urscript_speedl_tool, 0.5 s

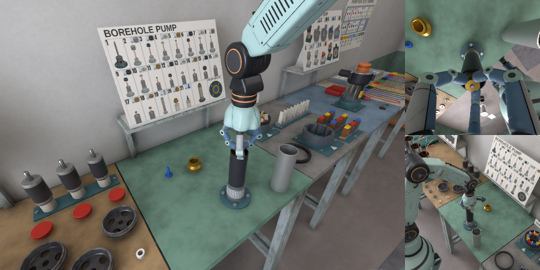R 95 347 440, 1 100 0, 71 -1 -70, 18, tips 0 -17 131, 15 0 131, -12 14 132. Base. Camera 1336, -2 55 84, 100 3 0

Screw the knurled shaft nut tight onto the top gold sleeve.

speedl(in_tool([0.000, -0.001, -0.002, 0.00, -0.01, -0.02]), a=5)
rq_move(240)
set_thumb([0.000, -0.020, 0.012])
set_index([0.036, -0.014, 0.020])
set_middle([-0.017, 0.044, 0.027])
set_base([0.000, 0.000, 0.000])
